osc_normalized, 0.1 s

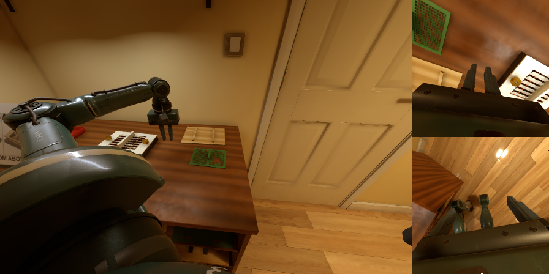R 384 -162 167, 0 0 -100, 0 -100 0, 110. L 321 522 83, 0 1 -100, -76 65 1, 18. Base. Head 45 34. Camera 92 63 415, 59 58 -56, 71 -71 0

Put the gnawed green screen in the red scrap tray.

[0.000, 0.000, 0.000, 0.000, 0.000, 0.000, -1.00, 0.082, -0.125, -0.002, 0.004, -0.002, -0.046, 0.67, 0.000, 0.000, 0.000, 0.000, 0.000]
